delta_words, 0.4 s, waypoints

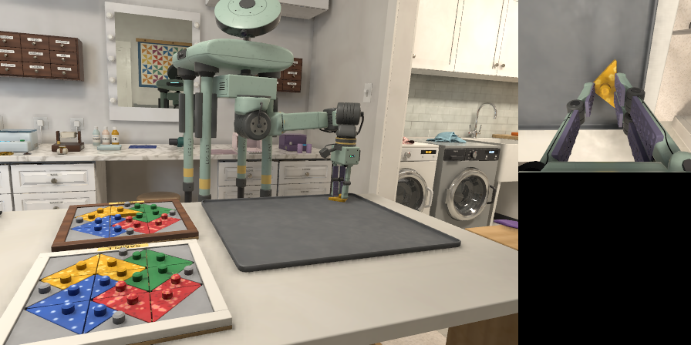R 274 257 1061, 0 100 0, -30 0 95, 26. Base. Camera 293, 1 19 98, 100 -4 0

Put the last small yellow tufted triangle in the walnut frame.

R right 0 close 26 B500500500
